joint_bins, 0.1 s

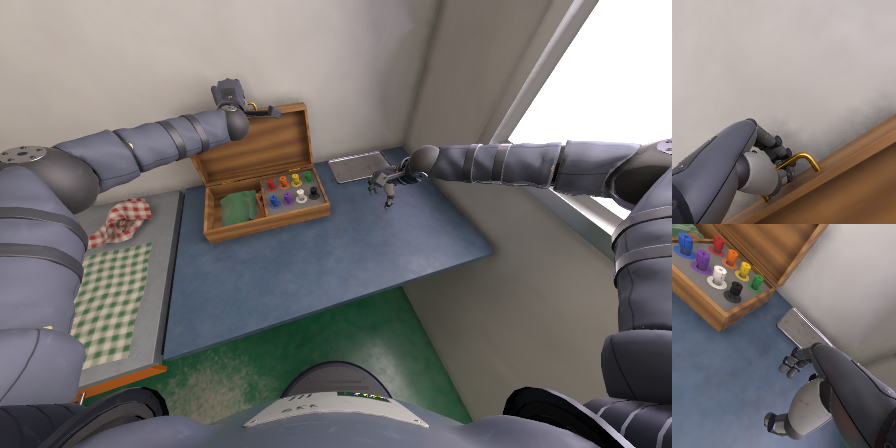R joints 96 37 -117 91 69 -36 43, 624 -139 93, 0 0 -100, 90 44 0, 57, tips 15 11 124, 24 83 125, 6 83 125, -10 41 66, -21 39 59. L joints 91 33 -103 67 2 -51 100, 832 289 282, 72 23 -66, -63 -20 -75, 0, tips 15 -40 124, 23 -51 124, 6 -51 124, -10 -40 64, -21 -39 58. Torso joints 686. Base. Head 0 52. Camera 126 0 591, 62 0 -78, 0 -100 0

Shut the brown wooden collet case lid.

128 128 128 128 128 128 128 150 128 128 128 128 128 128 128 128 128 128 128 128 128 128 128 128 128 128 129 128 127 128 0 128 128 128 128 128 128 128 128 128 128 128 127 128 127 127 128 128 128 128 128 128
